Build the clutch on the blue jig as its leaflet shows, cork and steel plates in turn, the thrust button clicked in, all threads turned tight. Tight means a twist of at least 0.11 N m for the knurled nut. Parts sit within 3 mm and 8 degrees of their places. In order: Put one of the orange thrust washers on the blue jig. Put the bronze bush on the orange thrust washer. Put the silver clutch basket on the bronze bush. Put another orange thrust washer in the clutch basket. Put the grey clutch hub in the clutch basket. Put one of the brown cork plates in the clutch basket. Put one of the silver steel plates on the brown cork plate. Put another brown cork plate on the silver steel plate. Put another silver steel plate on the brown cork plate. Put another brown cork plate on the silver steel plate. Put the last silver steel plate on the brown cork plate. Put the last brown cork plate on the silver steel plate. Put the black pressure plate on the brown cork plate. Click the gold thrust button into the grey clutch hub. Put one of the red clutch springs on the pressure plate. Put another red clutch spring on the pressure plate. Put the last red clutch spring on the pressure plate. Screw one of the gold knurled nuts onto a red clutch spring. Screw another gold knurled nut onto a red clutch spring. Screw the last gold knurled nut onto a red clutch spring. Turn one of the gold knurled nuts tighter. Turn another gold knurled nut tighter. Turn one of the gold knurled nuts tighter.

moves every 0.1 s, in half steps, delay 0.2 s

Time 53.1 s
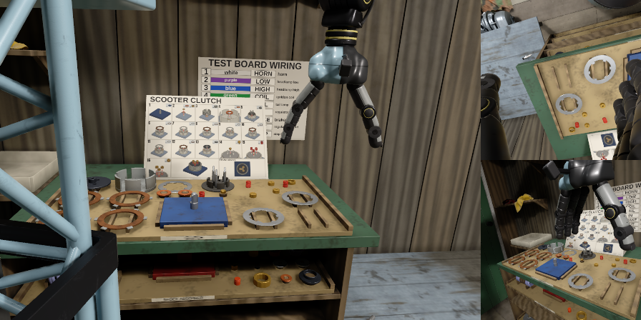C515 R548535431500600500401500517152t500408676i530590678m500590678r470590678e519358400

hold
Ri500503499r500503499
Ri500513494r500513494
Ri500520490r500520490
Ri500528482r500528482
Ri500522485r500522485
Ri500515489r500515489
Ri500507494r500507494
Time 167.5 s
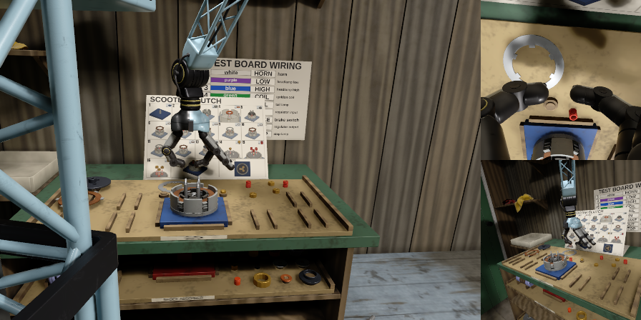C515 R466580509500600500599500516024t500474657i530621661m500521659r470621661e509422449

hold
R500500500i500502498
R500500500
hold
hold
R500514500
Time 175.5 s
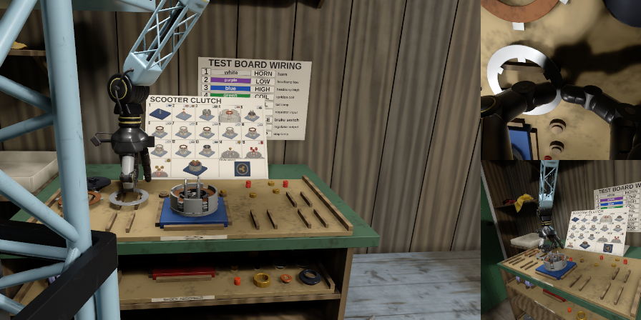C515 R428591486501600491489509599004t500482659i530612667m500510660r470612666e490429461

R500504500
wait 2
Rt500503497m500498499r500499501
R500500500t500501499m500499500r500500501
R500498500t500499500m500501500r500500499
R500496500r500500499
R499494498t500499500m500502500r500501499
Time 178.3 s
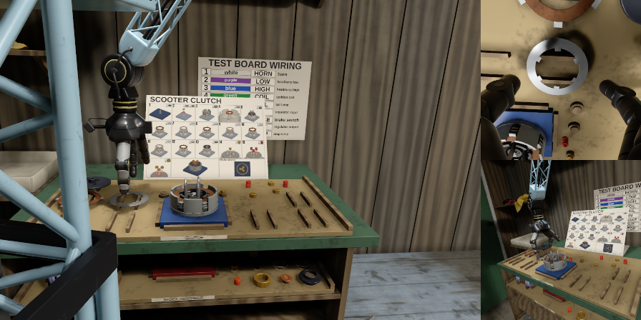C515 R429578476501600499488501599107t500433676i530625657m500564678r470624657e492414458

R501506497
R500504500
hold
hold
hold
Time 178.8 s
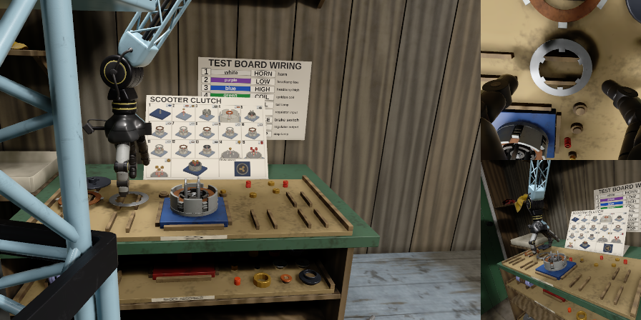C515 R429579474501600499488501599111t500431676i530625657m500566678r470624657e492414458

R500516500503500501500
R500532500503498501500
R499546498503498501500
R498546501504498501500e501544508
R497542499e504542505
R500530500e501530504
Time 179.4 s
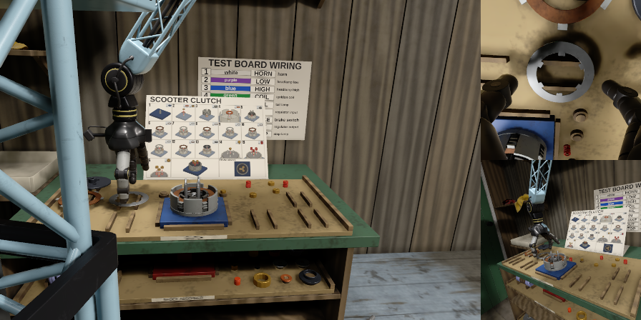C515 R429584474500600500487500599112t500431676i530625657m500566678r470624657e492419459

R500516500e501514502
R501504502e500506500
hold
Rt500501500
Rt500504500m500499500
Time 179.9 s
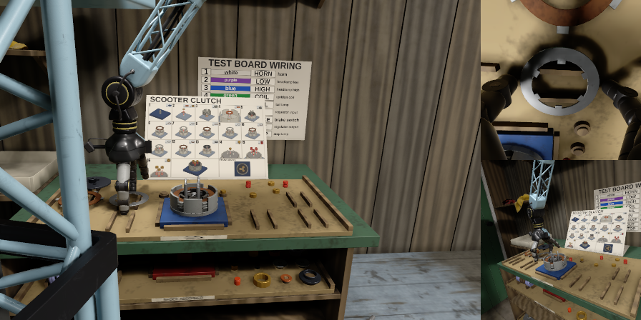C515 R429591474500600501487499599112t500430676i530625657m500566678r470624657e492425460

Rt500507500m500495500
Rt500506500
hold
Rm500494500
hold
Rt500500501m500494500
Rm500494501
Rm500494501
Rt500501500m500494500
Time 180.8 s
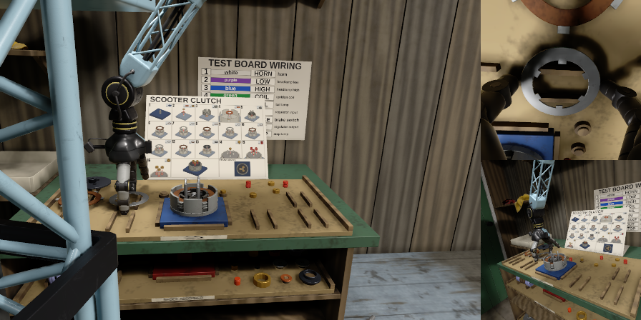C515 R429591474500600501487499599107t500432675i530625657m500562678r470624657e492425460

hold
hold
Rm500494500
hold
hold
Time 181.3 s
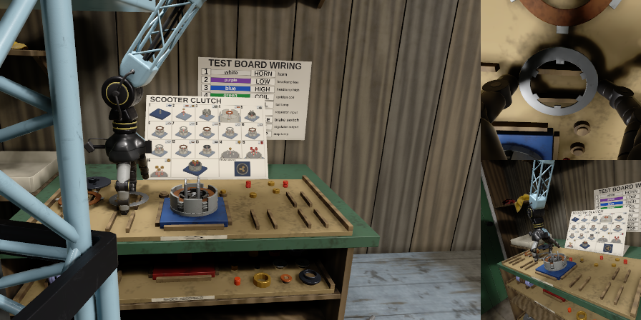C515 R429591474500600501487499599103t500431676i530625657m500558678r470624657e492425460

Rm500494500
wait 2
Rt500504501m500499501
Rt500507501i500499501m500494501r500498502
Rt500509500i500495505m500491500r500494505
R500502500t500509500i500491507r500493506
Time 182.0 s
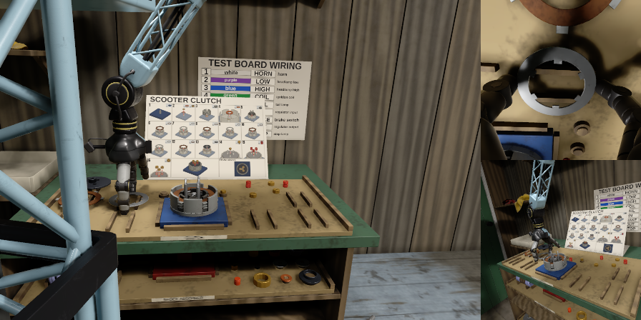C515 R429591474500600501487499599101t500431676i530625657m500556678r470624657e492425460

R500500500i500491507m500490500r500492506
R500488500i500492506r500492506
R504474499i500492505r500492506
R515458495i500492505r500492505
R530448490i500492505r500492505e527448479
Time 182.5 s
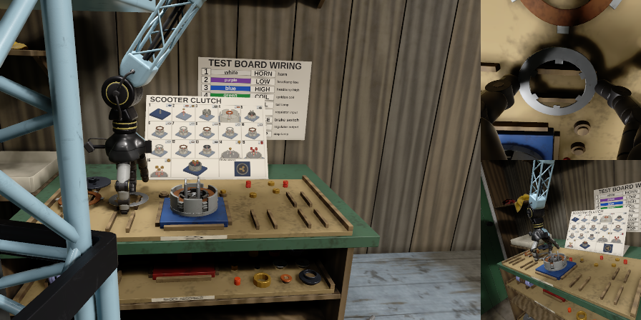C515 R429590474500600501487499599097t500434675i530615665m500555678r470615664e492425460

R551442483500502500500i500492505r500492505e542440467
R570444477498504501500i500492504r500493504e551436458
R586448474498504501500e555436450
R592452472500504500500e556438446
R596456471500504500500e555438442
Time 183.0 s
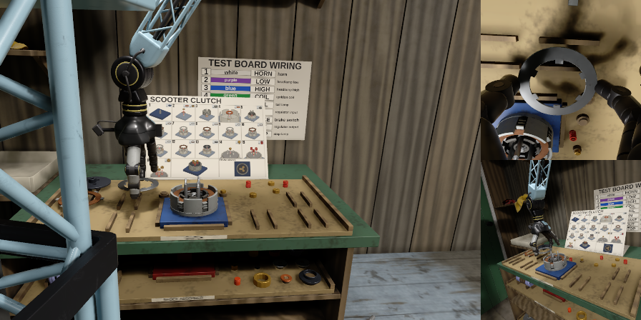C515 R438577471500600502488498599097t500435675i530603672m500555678r470604672e500411453

R595460469498504501500e548442442
R595466469497504499500e546448443
R592476472499504498500
R576502475500504500500
R557526481
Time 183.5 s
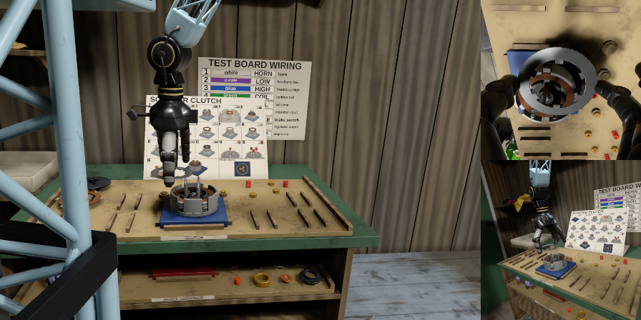C515 R462566463500600502491498600097t500435675i530600674m500555678r470601673e513396438

R531536492
R512532498e512532504
R499520498499500498500e504524507
R500508500e501512504
R498502501
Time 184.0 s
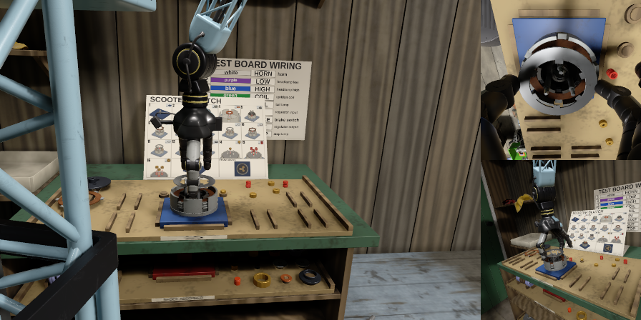C515 R474571459499600502493498600097t500435675i530600674m500555678r470601673e520398433

hold
hold
hold
R501502502
R499504504
R499506504
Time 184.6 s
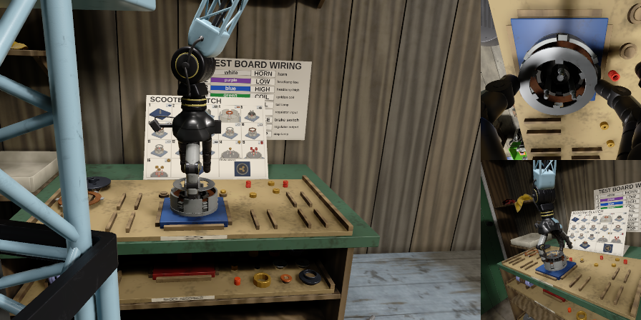C515 R474572459500600501493499600097t500435675i530600674m500555678r470601673e521400434

R499508503
R500508500502498499500
R500504500
hold
hold
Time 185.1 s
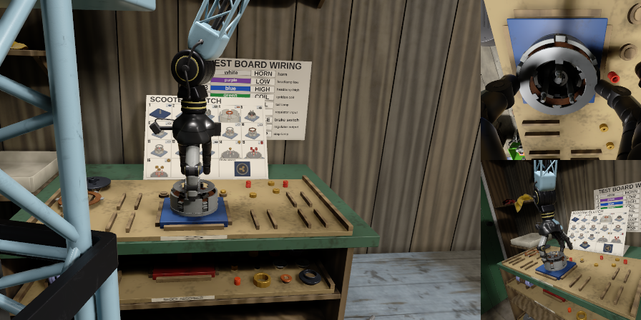C515 R474574460500600502493498600097t500435675i530600674m500555678r470601673e521402434

R500498500t500503501m500495500
Rt500501500m500500501
R500496500t500499500m500501500
R498494501
R490486501500498500500t500498500m500500499
R480478502500492500500t500498500m500501500
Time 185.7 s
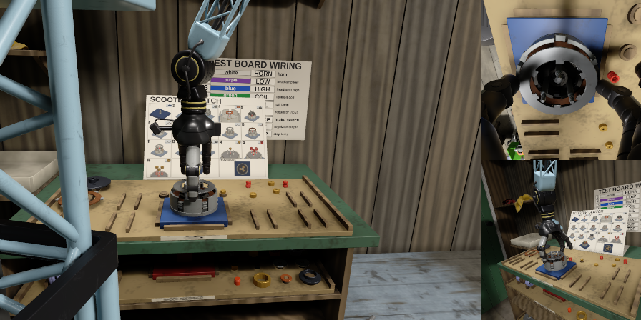C515 R474574460500600502492498600100t500434676i530600674m500557679r470601673e521401434

R458480505498466501500t500495500i500505498m500506500r500504498e459478524
R435488507497438499500t500494500i500513493m500510500r500513492e437482544
R415496511499418498500t500492500i500516490m500512500r500516490e416486559
R409502511500412500500t500492501i500516489m500512500r500515489e403490563
R408506509498410501500t500495501i500513490m500508500r500512491e394492562
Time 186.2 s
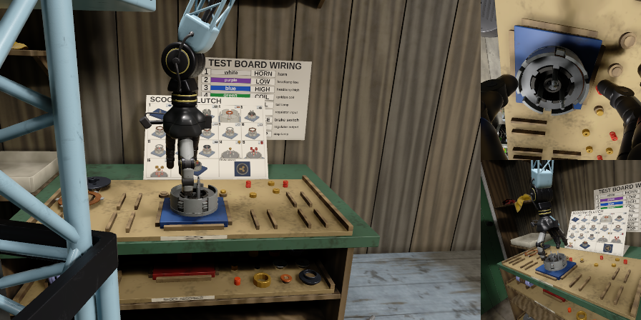C515 R466570461500600502470498595108t500430675i530605671m500562678r470605671e513397439

R408508509497410499500t500499500i500509493e387494560
R407508512499408498500r500505496e381494556
R409508511500412500500e381494547
R433504507500434500500i500501499r500501499e407494531
R458502505500458500500e439496518
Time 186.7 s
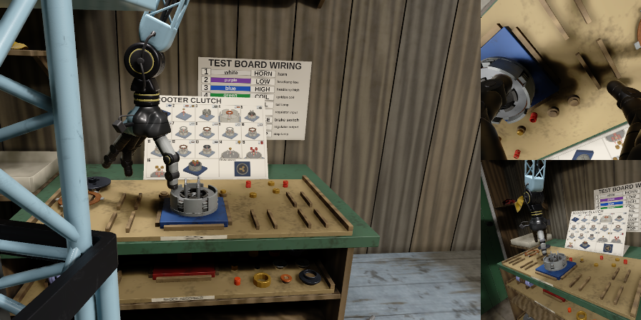C515 R443572464499600501410499544126t500424676i530624658m500573678r470623658e487395455

R473502502500472500500e458496512
R473502502500474500500e461498511
R470502504500474500500e453496509
R472502503500474500500e425488510
R472502503500472500500e392480510
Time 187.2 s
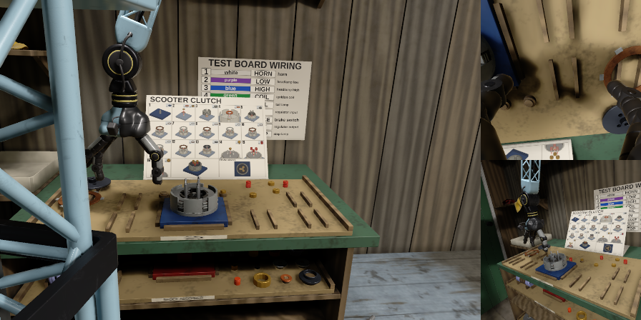C515 R431573466499600500400499504125t500425676i530624657m500573678r470624657e469394460

R468502504500470500500e374478507
R466502505499468498500e377484502
R468502504499468498500e388490499
R469502502499468498500e399494495
R467502502500466500500e410496494
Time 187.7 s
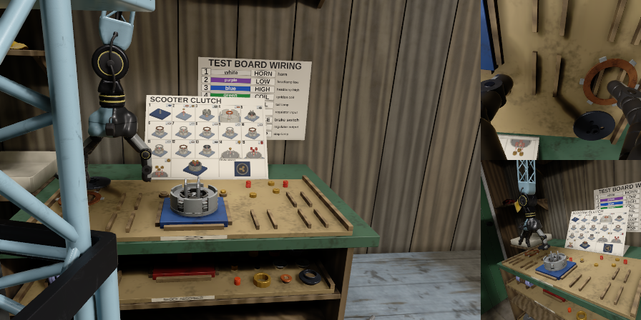C515 R423573467499600500402499478126t500424676i530624657m500573678r470624657e445390463

R455504504500456500500e402500490
R441506507501442497500e388504484
R428510507501432497500
R424512506501428497500
R432512505500434500500
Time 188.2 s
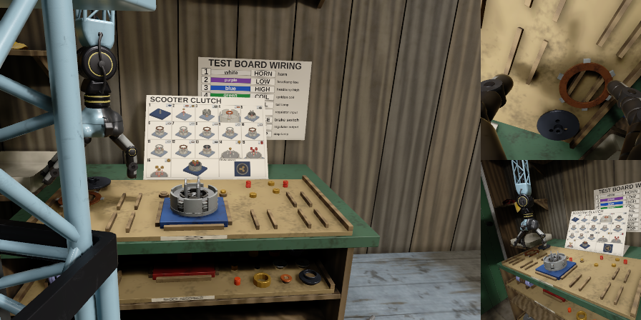C515 R413574468499600500417499444126t500424676i530624657m500573678r470624657e420389461

R453514505500454500500
R476514504502476499500
R489510504502490499500
R494506500500496500500
R497502499500498500500
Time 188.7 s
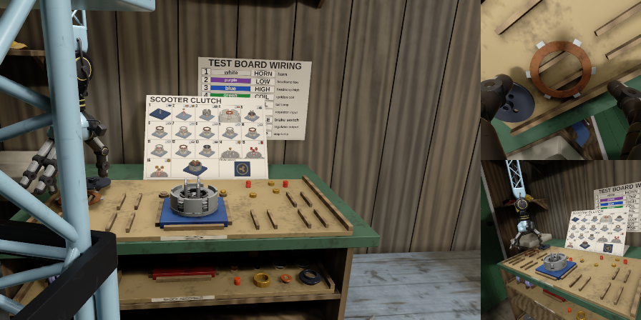C515 R398578470500600500453500412126t500424676i530624657m500573678r470624657e401393458

hold
R500500500
hold
hold
hold
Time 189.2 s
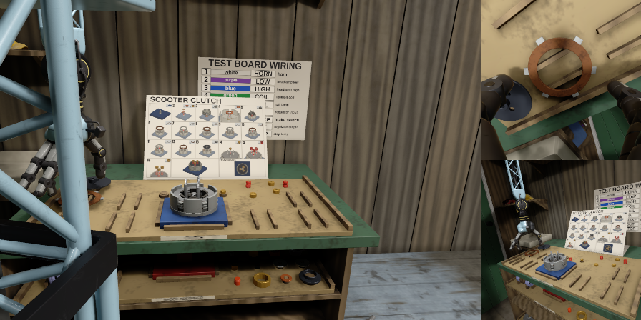C515 R397579470500600500455500411126t500424676i530624657m500573678r470624657e400394458

R503514501
R503530501498500501500
R503544501
R501548502499498503500
R502542499
R502530499
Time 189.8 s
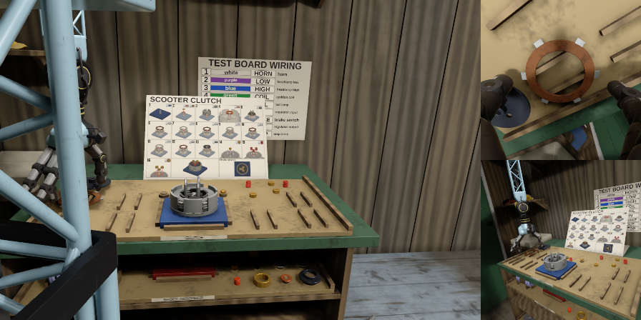C515 R398584470500600499455500411126t500424676i530624657m500573678r470624657e400399460

R500514500
hold
hold
R500500500
Rt500502500m500499500
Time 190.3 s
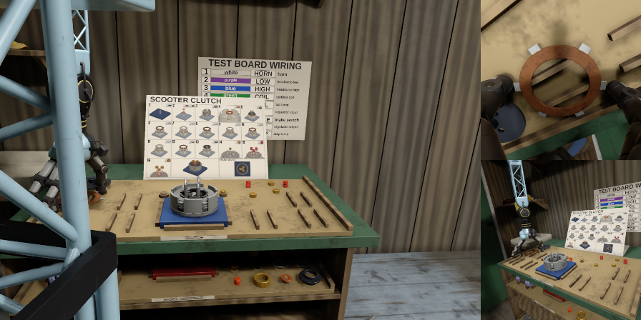C515 R398591470499600499455499410126t500424676i530624657m500573678r470624657e403405463

Rt500505500m500496500
hold
Rm500496500
Rt500503500m500496500
Rt500498500m500501500
Rt500501501i500498502m500496501r500498501
Rt500502501i500493506m500494501r500493506
Rt500504501m500492501r500493506
Ri500492506r500492506
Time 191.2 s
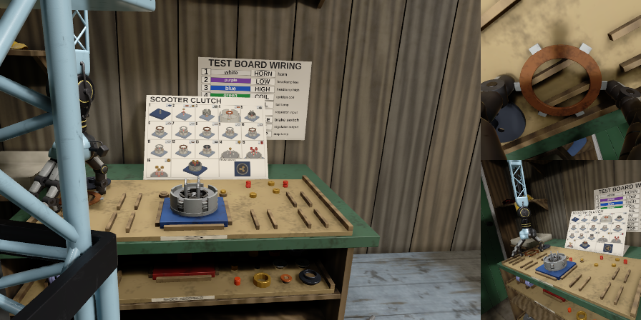C515 R398591470499600499455499410119t500427676i530624657m500570678r470624658e403405463

R502496499t500504500i500492506r500492506
R504484501i500492506r500492506
R510472499500502500500i500492505r500492505
R528464495500512500500m500494500r500494504
R548460493500522500500
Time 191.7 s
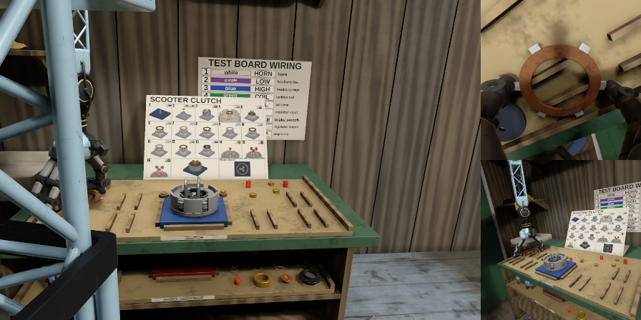C515 R398589470499600499455499410116t500428676i530613666m500568679r470613666e403404463

R572458493498530501500i500497502r500498501
R585460491498534501500e575460503
R592464487498538501500
R599464487500542500500
R605464487500542500500
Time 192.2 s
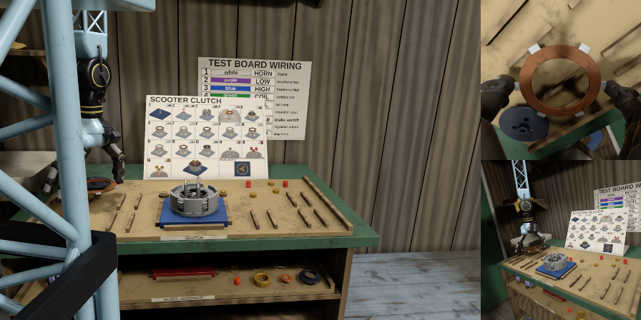C515 R411580469499600499440499420116t500428676i530606671m500568678r470606671e416395463

R597468487500540500500
R593470489500540500500
R591468489500538500500
R595468488498538501500
R595468488498538501500
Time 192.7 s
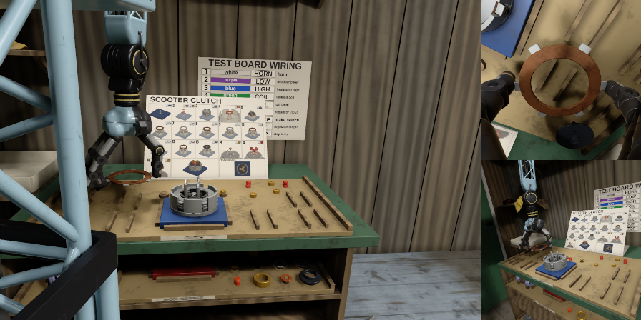C515 R435571465499600500415499447116t500428676i530605671m500568678r470606671e441386461

R595472488497538499500
R595474488499538498500
R593486489500538500500
R591504487500538500500
R571530492500530500500
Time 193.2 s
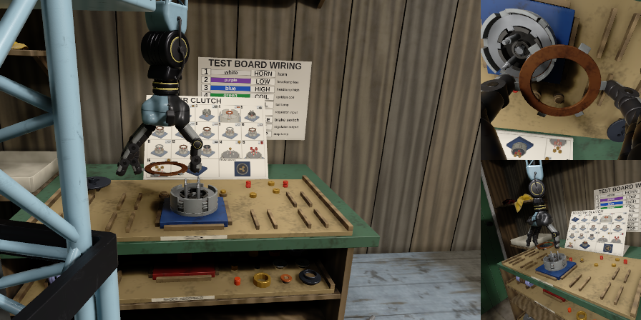C515 R459564462499600500402499478116t500428676i530605671m500568678r470606671e462379455

R545550496500518500500
R518552498500508500500
R506538500
R500520500
R499508498
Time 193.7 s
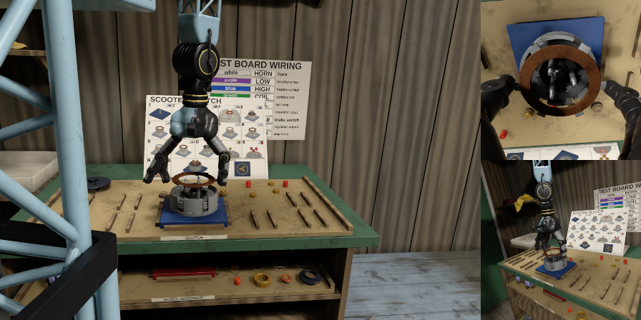C515 R474571459498600500400498501116t500428676i530605671m500568678r470606671e478386454

R500502500
hold
hold
hold
R500502500499500498500
R500506500
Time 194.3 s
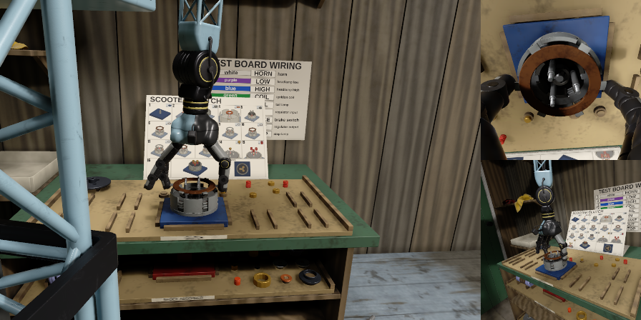C515 R474574459498600500400498501116t500428676i530605671m500568678r470606671e479389455

R498508501499498498500
R500510500
R500510500
R500510500
R500508500e509510501
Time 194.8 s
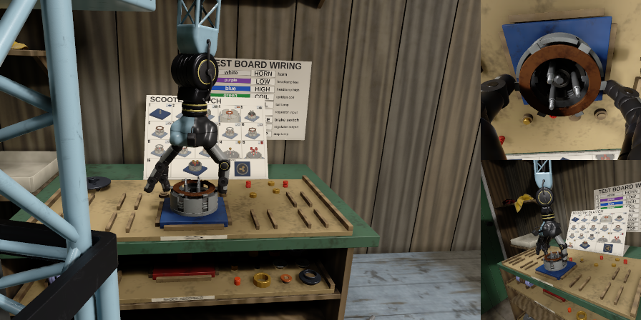C515 R474576460500600500400500500116t500428676i530605671m500568678r470606671e478390456

R500508500e509510501
R500506500e506508500
R500504500
hold
hold
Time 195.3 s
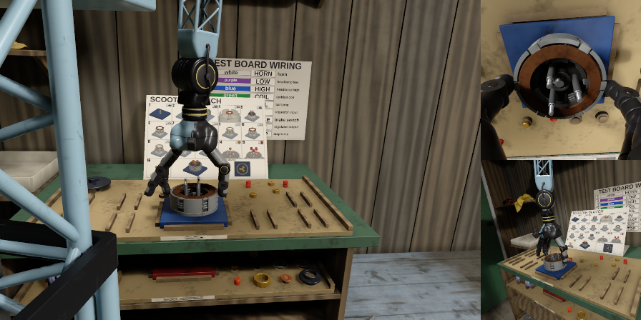C515 R474578460500600500400500500116t500428676i530605671m500568678r470606671e479393457

Rt500503501m500496501
R499498498t500501500m500499500
R499496498t500499500m500501500
R500494500
R500482500t500499500m500501500
R497466503t500498500m500501500
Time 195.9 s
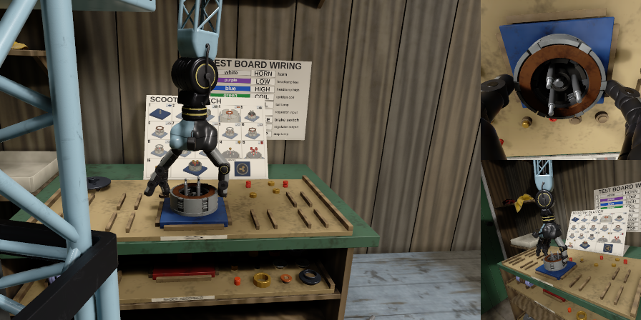C515 R474578459500600500400500500118t500427676i530605671m500569678r470606671e479393456

R485448507500502500500t500496500m500503500
R469440514498506501500t500496500i500508495m500505500r500508495
R442450528498516501500i500514491r500513491
R419468541500526500500t500499500i500515489r500514490
R404490548500532500500i500511491r500511492
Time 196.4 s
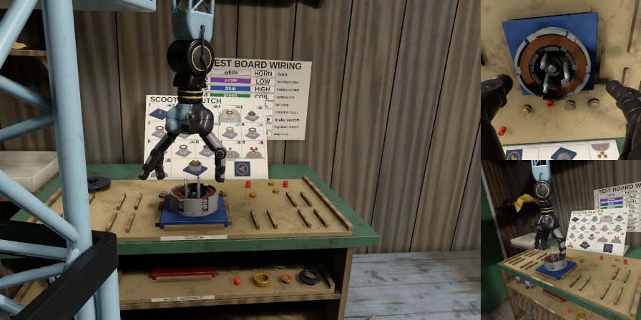C515 R470567462499600500400499503125t500424676i530609669m500573678r470609669e473383454

R401502551500534500500r500507494
R400510549500534500500i500503497r500504496
R400512549499532498500i500503497r500502498
R400512548500532500500
R402512547500532500500i500505496
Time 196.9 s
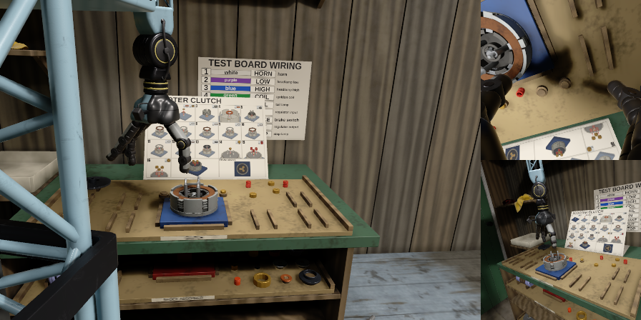C515 R446566474499600500405499531127t500423676i530617664m500574678r470623658e446381458

R406512546500530500500
R406512548500530500500
R402512547500532500500i500505496
R402514547502532499500i500505496
R402514549502532499500
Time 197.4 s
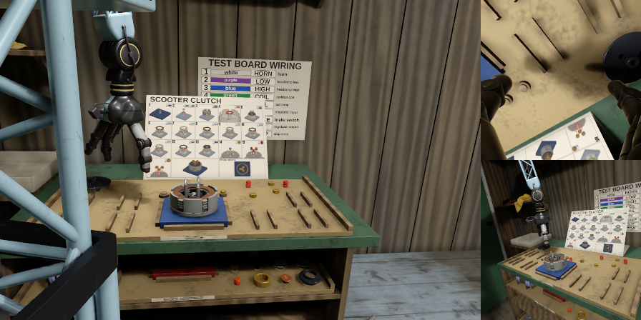C515 R422569487499600499418500557128t500423676i530620661m500574678r470624657e412387458

R406518548500530500500
R415522543500528500500i500502498
R429526534502524499500
R455528523502516499500
R478528511
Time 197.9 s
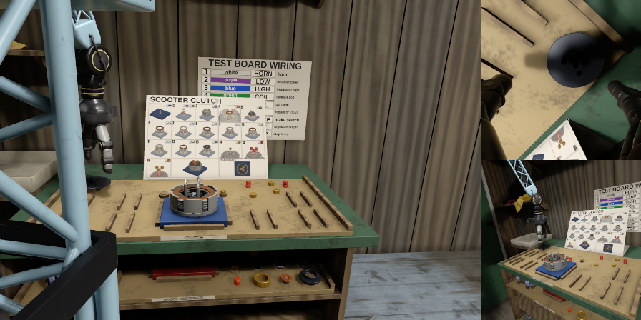C515 R399574499500600499436501577128t500423676i530623659m500574678r470624657e383398452

R496520506
R501510502i500503497
R500502500
hold
hold
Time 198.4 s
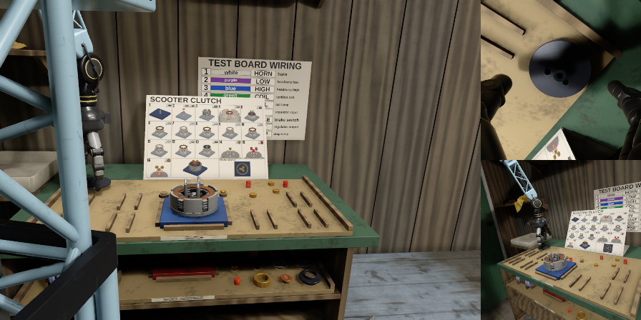C515 R394579501500600500440500580128t500423676i530623659m500574678r470624657e377406452

hold
hold
hold
R500510500500502500500t500503500i500502498m500498500
R503520501501502502500t500505500m500495500
R503532501t500505500
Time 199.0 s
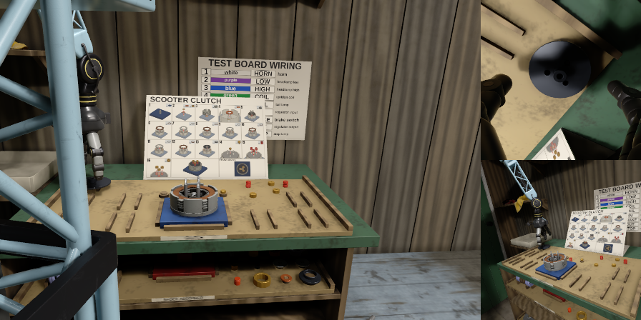C515 R394579501500600500440500580128t500423676i530622659m500574678r470624657e378405452

R503536503503502501500t500504500m500495500e509530514
R500538500e504532511
R500534500t500502500e508528512
R502528499t500501500e508524510
R502520499t500502501i500502498m500494501r500498502e506514506
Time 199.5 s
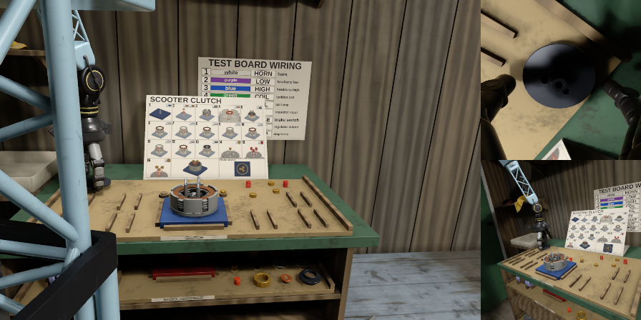C515 R394587501499600501441499581116t500428676i530621660m500568678r470624657e379412454

R500508500t500501500i500503497m500499500r500501500e506506504
Rm500498500e503500501
Rt500501500i500505496m500502500
Rt500501500
Rt500502500i500504497m500499500
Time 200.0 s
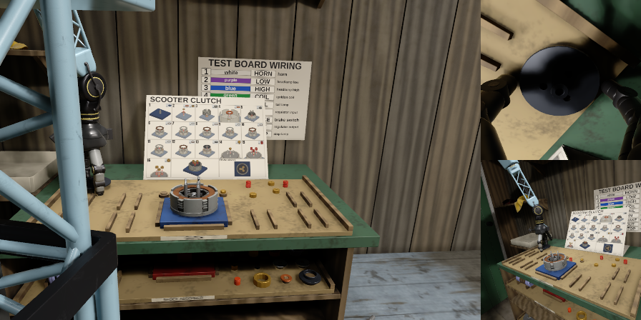C515 R394590501499600501441499581112t500430676i530621661m500565678r470624658e380415456

Rt500505500m500496500
Rt500506500
Rm500496500
Rm500496500
Rt500503500
Rt500503500m500496500
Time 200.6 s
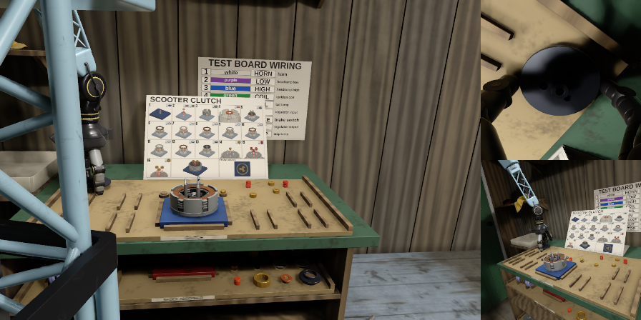C515 R394590501499600501441499581105t500434676i530624658m500562678r470623659e380415456

Rt500504500m500496500
Rt500499500m500496500
Rt500502501m500497500
Rt500506501i500498502m500491500r500499501
Rt500511501i500494505m500485500r500494505
Rt500511500i500490508r500491507
R502488499t500513500i500491507m500484499r500491507
R509476495i500492506r500492506
R525464487i500492505r500492505
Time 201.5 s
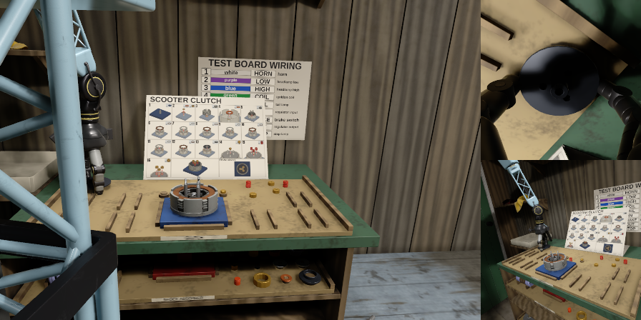C515 R394590501499600501441499581097t500437676i530617664m500557678r470616664e380415456

R545460477i500492505r500492505e540452508
R567462467i500493505r500493504e562446516
R582464461500502500500i500492504r500492504e580446520
R591468456i500495503r500493504e598446523
R595472450498502501500i500499500r500494503e611452523
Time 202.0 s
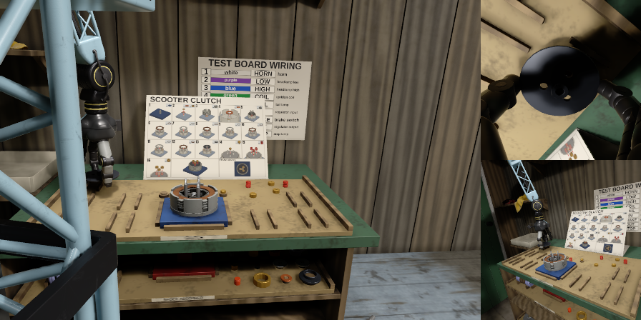C515 R405582496499600501441498581097t500437676i530606671m500558678r470605671e388405457

R596472452498502501500i500497501r500494503e620454520
R596472452e625458514
R596472452500502500500e628462506
R595474450t500511500i500496502m500483499r500498501
R596472452498502501500
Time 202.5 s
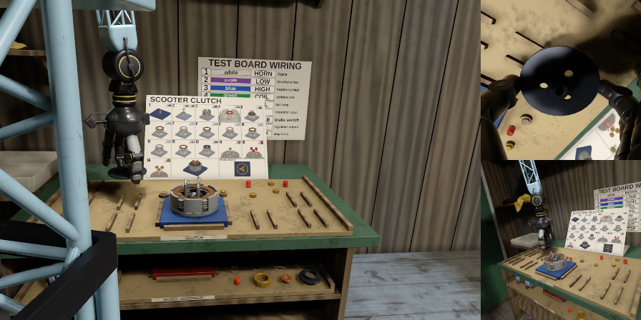C515 R428575483499600501442498582097t500438676i530599675m500558678r470596676e418392462

R596474452498502501500
R594474452
R596474452500502500500
R596474452
R591478451498502501500
